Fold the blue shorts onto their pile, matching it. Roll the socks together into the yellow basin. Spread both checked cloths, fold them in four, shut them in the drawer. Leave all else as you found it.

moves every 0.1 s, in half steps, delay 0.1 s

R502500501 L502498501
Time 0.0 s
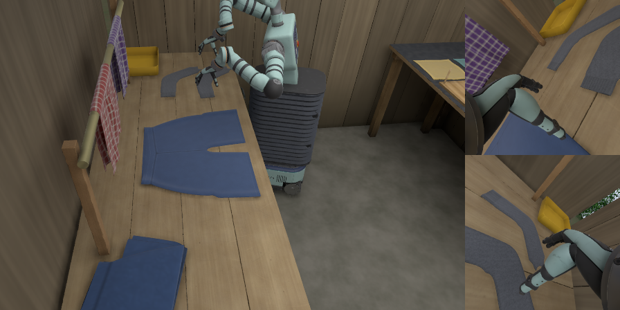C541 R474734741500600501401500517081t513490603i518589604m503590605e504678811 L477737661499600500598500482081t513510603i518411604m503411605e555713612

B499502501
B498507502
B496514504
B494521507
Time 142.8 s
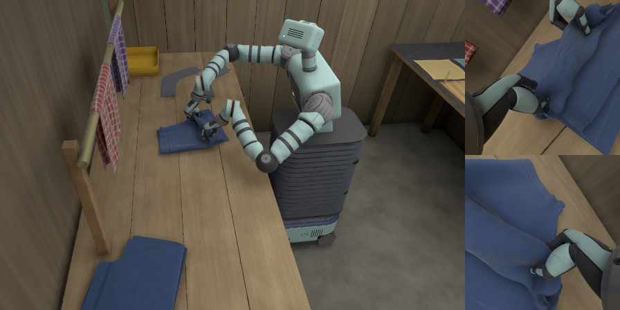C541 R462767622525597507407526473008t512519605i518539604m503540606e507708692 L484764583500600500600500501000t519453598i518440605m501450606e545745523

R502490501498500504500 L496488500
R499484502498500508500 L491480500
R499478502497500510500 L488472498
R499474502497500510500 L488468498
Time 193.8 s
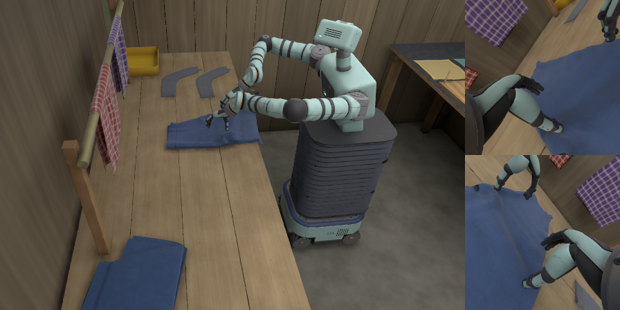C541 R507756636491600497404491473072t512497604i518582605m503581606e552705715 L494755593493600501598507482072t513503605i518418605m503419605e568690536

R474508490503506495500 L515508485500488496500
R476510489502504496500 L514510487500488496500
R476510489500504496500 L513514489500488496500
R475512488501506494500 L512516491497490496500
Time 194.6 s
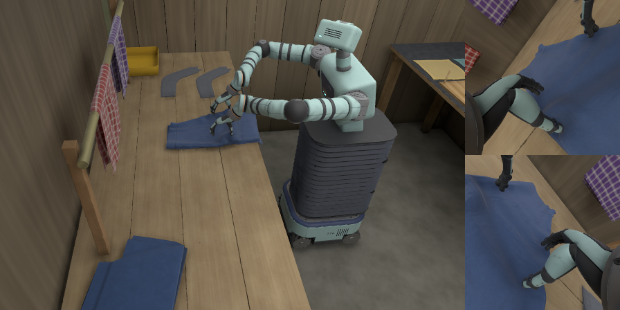C541 R496762631500600500402500479072t512497604i518582605m503581606e548708705 L498761589500600500600500498072t513503605i518418605m503419605e568691536

L503502499500498500500
hold
hold
R502502501 L502502501
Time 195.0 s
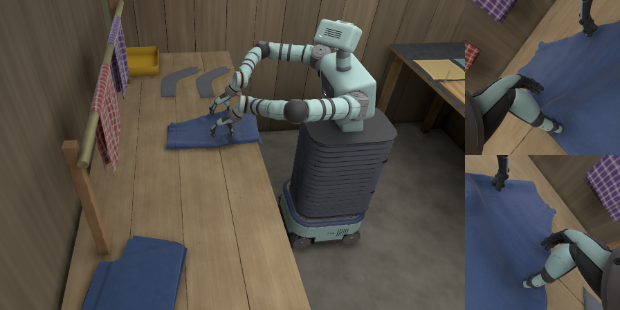C541 R495762631500600500402500480072t512497604i518582605m503581606e548708704 L498762588500600500600500499072t513503605i518418605m503419605e568691536

R503506499 L502504501
R503508499 L503508499
R502510501 L503510499
R502512501 L502512501
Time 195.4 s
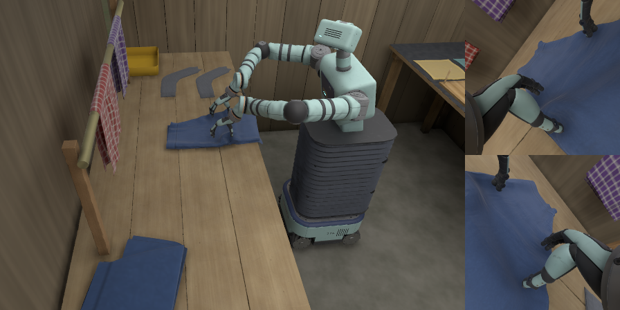C541 R495763631500600500402500480072t512497604i518582605m503581606e548709704 L499763588500600500600500499072t513503605i518418605m503419605e568692536

R502514501 L502512501
R503514499 L502512501
R503512499 L502512501
R502510501 L503512499
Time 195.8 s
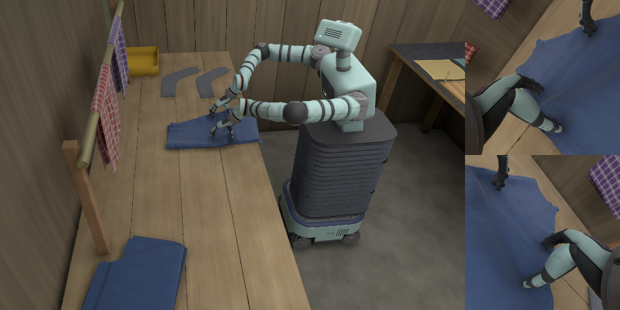C541 R495766631500600500402500480072t512497604i518582605m503581606e548711704 L498766588500600500600500499072t513503605i518418605m503419605e568694536

R502510501 L503510499
R502510501 L502508501
R502508501 L502506501
hold
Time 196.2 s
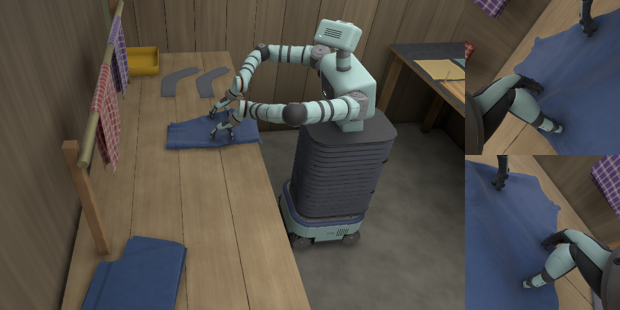C541 R495768631500600500402500480072t512497604i518582605m503581606e548712704 L499768588500600500600500499072t513503605i518418605m503419605e567695536

hold
hold
R504500500t500506500i500494500m500496499 L504500500t500495500i500505500m500505500
R506500501 L506500501
R508500502t500506500i500494500m500495500 L507500499i500505500m500505500
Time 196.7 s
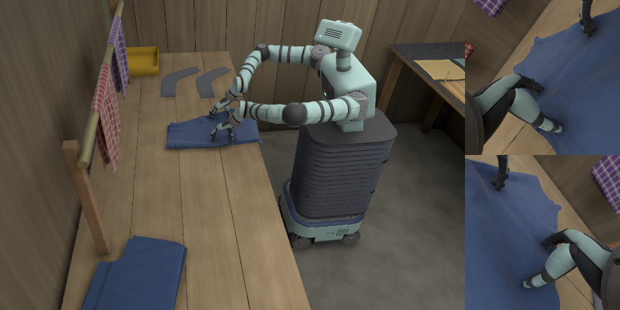C541 R496769631500600500402500480067t513500604i518579605m503580605e548712704 L499768588500600500600500499067t513501605i518421605m503421605e567695536

R508500502t500506500i500493500m500494500 L509500500t499496500i500505500m500505500
R507500499t500506500i500493500 L509500500t499496500i500505500m500505500
R507500499t500506500i500494500m500495500 L507500499t500496500i500505500m500505500
R509500500t500505500i500494500m500495500 L507500499t500496500i500505500m500505500
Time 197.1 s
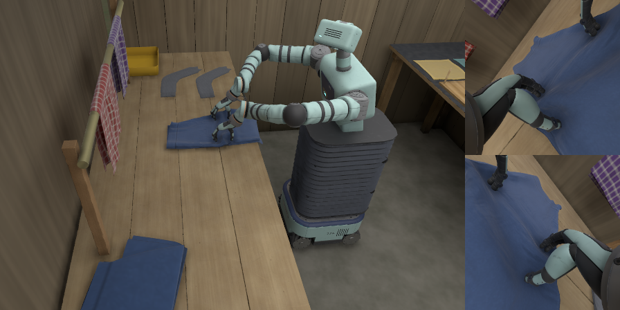C541 R497769631500600500402500480054t512506604i518571605m503574605e548712705 L500768588500600500600500499057t513496605i518427605m503426605e568695535

R508500502t500505500i500494500m500495500 L508500502t500496500i500505500m500505500
R508500502t500505500i500495500m500495500 L508500502t500496500i500505500m500505500
R509500500t500505500i500495500m500495500 L509500500t500496500i500505500m500505500
R509500500i500495500m500495500 L509500500t500496500i500505500m500505500
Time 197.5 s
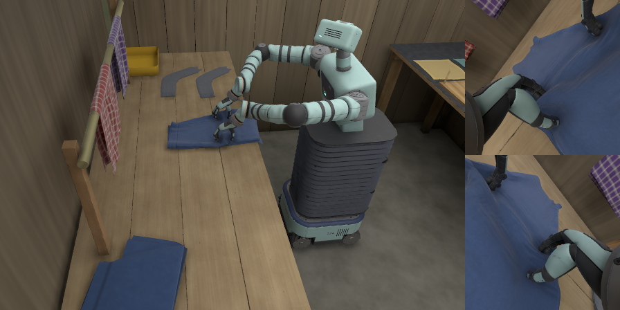C541 R498769632500600500402500480043t512511604i518566605m503569605e549712705 L502768589500600500600500499048t513492605i517432605m503431605e568695535

R508500502t500504500m500495500 L507500499t500496500i500505500m500505500
R506500501t500504500i500495500m500495500 L507500499t500496500i500505500m500505500
R506500501t500504500m500495500 L509500500t500496500i500505500m500505500
R508500502t500504500i500495500m500495500 L509500500t500496500i500505500m500505500
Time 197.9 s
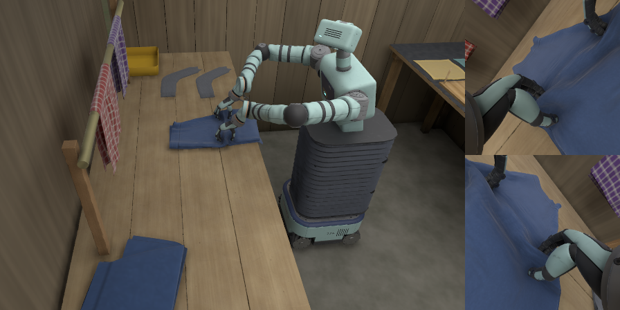C541 R499769632500600500402500480034t512516604i518561605m503563605e549712706 L503768589500600500600500499038t513488605i518437605m503436605e568694534

R508502502t500504500i500495500m500495500 L509500500t500496500i500506500m500505500
R508502502t500504500i499495500m500495500 L509500500t500495500i500506500m500505500
R508500502t500504500i499495500m500495500 L509500500t500495500i500506500m500506500
R508500502t500504500i500495500m500495500e498494499 L507500499t500495500i500507500m500506500
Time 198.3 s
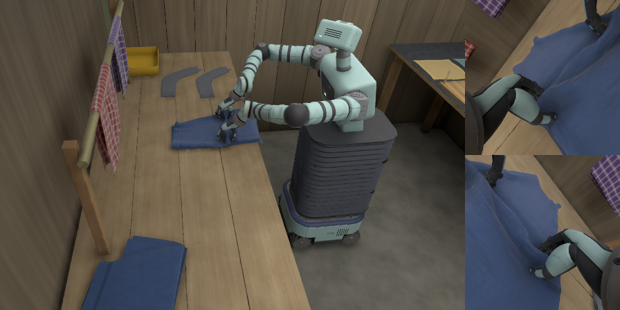C541 R501769632500600500402500480025t512520604i518556605m504558605e549712707 L504768589500600500600500499028t513483605i518443606m503441606e569694533

R509500500t500504500i500494500m500495500 L506500501t500495500i500507500m500506500e498496504
R509502500t500505500i500494500m500495500 L509500500t500494499i500508499m500506499e498496504
R508502502t500505500i500493500m500494500 L509502500t500494499i500508499m500506499e500498500
R508502502t500505500i500492500m500494500 L509502500i500508499m500506499
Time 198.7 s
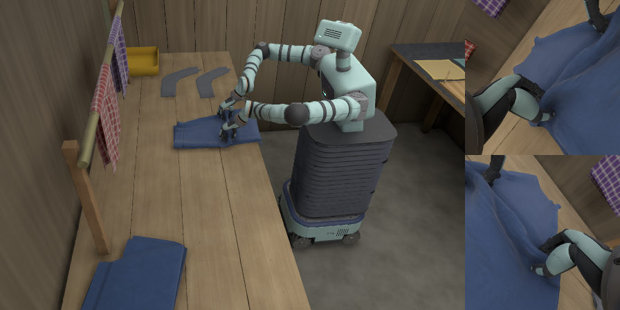C541 R502769632500600500402500480016t513524605i518551606m504554606e549711707 L506768589500600500600500499016t513478605i518449606m504448605e569693533

R508502502t500506500i500491499m500493499 L507500499t499496500i500507499m500505500
R508502502t500507500i500490498m500493499 L507500499t499496500i500504499m500505500
R508502502t500503499i499494498m500493499 L507502499t500495500i500502499m500505500
R506504501m500493499 L506502501t500494500m500506500
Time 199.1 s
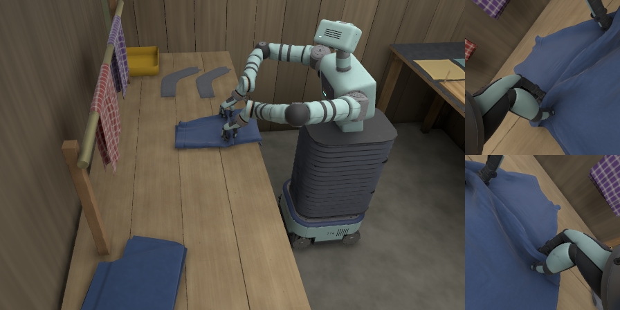C541 R503768633500600500402500480010t513525606i519546607m504549606e549711708 L507768589500600500600500499011t513476605i518452606m503453606e569693533

Ri499497499m500492499 Lt500493499m500506499
Rm500492499 Lt500490497i499508497m500505497
Rt500506499i500496499m500497498 Lt502475491i498518493m501510495
R502504501t502520494i499487494m501493495 Lt504464481i497525487m501514492
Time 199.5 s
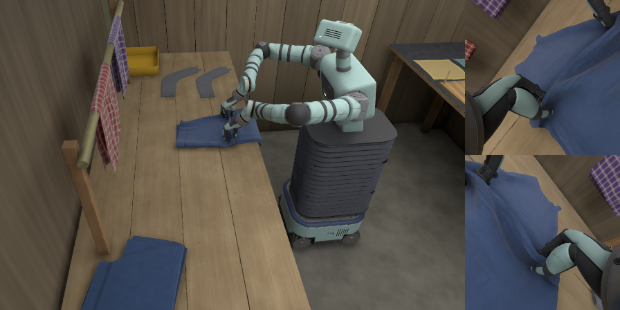C541 R504768632500600500402500480009t513522605i518543606m503544607e549711708 L507768589500600500600500499006t513473605i518454605m503455606e569693533

Rt504534486i497478489m501489493 Lt505463479i497525486m501514492
Rt505542478i496473483m501485491 Lm500514492
Ri495473484 Li497525486
Lt505464479m501515492
Lt505463479i497526486
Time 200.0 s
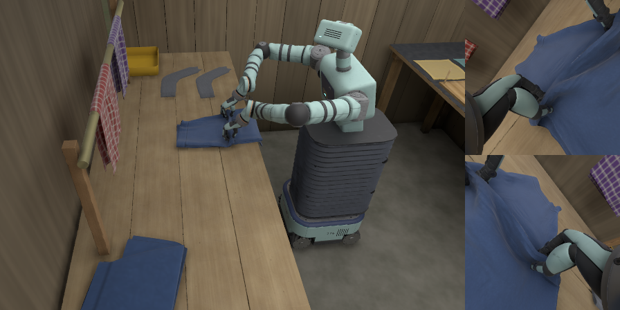C541 R504768632500600500402500480005t513525605i518542606m504543606e549711708 L507768589500600500600500499003t513471604i518456605m504455606e569693533

Ri495472483 Li497526485m501516491
Lt505462478i497527485
hold
R502502501t505540478m501485491
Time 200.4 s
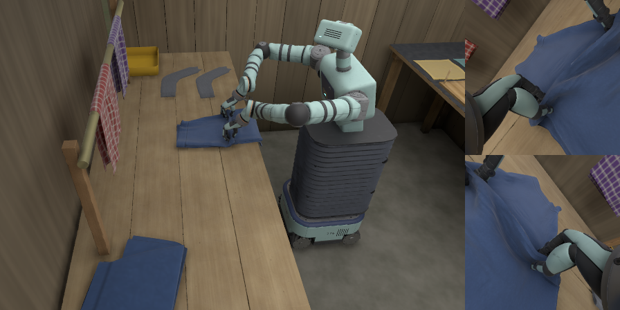C541 R504768632500600500402500480005t513526605i519542606m504543606e549711708 L507768589500600501600500499002t513471605i518457606m502456606e569693533

R500496500 L501498498
R499490502 L500490500m502516492
R497480501 L498482499t505461478
R498472499 L498474499i497527484m502516491
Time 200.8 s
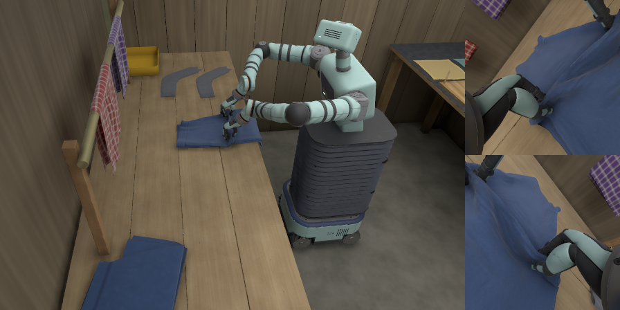C541 R503766632500600500402500480004t513526605i519542605m503543606e549710708 L507766589500600500600500499002t513471605i518457606m503457606e570691532

R498468499 L498470499
R498470499 L498470499
R498470499 L498470499
R498470499 L500470500
